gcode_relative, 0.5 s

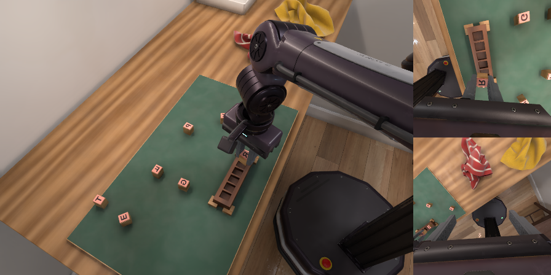R 438 70 342, 0 0 -100, 0 -100 0, 110. L 225 454 91, 0 0 -100, 97 26 0, 21. Base. Camera 5 696 604, 49 -31 -82, -53 -85 0

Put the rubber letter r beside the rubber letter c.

T2 G91 G1 X6.5 Y-2.3 Z-5.1 A0.2 B-0.1 C12.9 S11.8
